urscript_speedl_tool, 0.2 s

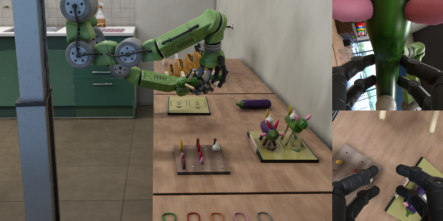R 171 393 1729, 4 94 34, 77 -25 59, 25, tips 18 -21 147, 18 20 147, -18 21 146, -18 -21 147. L 154 418 1931, 31 -32 -89, -21 -94 27, 28, tips 19 22 145, 18 -23 146, -18 -23 146, -18 21 145. Base. Camera 646, 0 27 96, 100 0 0

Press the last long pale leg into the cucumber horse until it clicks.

speedl(in_tool([-0.010, -0.005, -0.001, 0.00, 0.00, 0.00]), a=5) # right
rq_move(204) # right
set_thumb([0.000, 0.000, 0.000]) # right
set_index([0.000, 0.000, 0.000]) # right
set_middle([0.000, 0.000, 0.000]) # right
set_ring([0.000, 0.000, 0.000]) # right
speedl(in_tool([-0.001, -0.004, 0.009, 0.00, 0.00, 0.00]), a=5) # left
rq_move(227) # left
set_thumb([0.000, 0.000, 0.000]) # left
set_index([0.000, 0.000, 0.000]) # left
set_middle([0.000, 0.000, 0.000]) # left
set_ring([0.000, 0.000, 0.000]) # left
set_base([-0.002, 0.044, -0.10])
